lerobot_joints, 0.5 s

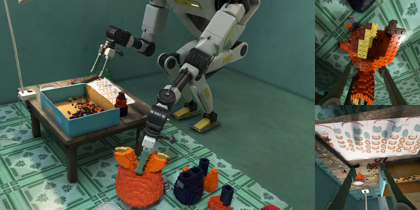R joints 52 6 -16 116 5 -94 11, 662 -230 390, 43 0 -91, 0 100 0, 76. L joints 93 5 28 26 11 -66 -82, 813 408 214, 14 -15 -98, 73 68 0, 76. Torso joints 8. Camera 1496 1226 1017, -61 -67 -43, -77 64 9
{"right_j1.pos": 52.4, "right_j2.pos": 6.4, "right_j3.pos": -15.6, "right_j4.pos": 115.6, "right_j5.pos": 5.2, "right_j6.pos": -94.3, "right_j7.pos": 11.4, "right_grip.pos": 61, "left_j1.pos": 93.4, "left_j2.pos": 5.4, "left_j3.pos": 28.0, "left_j4.pos": 26.1, "left_j5.pos": 11.5, "left_j6.pos": -65.5, "left_j7.pos": -82.1, "left_grip.pos": 61, "t1.pos": 8.4}

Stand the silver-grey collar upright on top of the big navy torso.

{"right_j1.pos": 52.4, "right_j2.pos": 6.4, "right_j3.pos": -15.6, "right_j4.pos": 115.5, "right_j5.pos": 5.2, "right_j6.pos": -94.2, "right_j7.pos": 11.4, "right_grip.pos": 61, "left_j1.pos": 87.4, "left_j2.pos": 1.3, "left_j3.pos": 23.8, "left_j4.pos": 50.8, "left_j5.pos": 22.0, "left_j6.pos": -83.1, "left_j7.pos": -87.7, "left_grip.pos": 61, "t1.pos": 9.4}
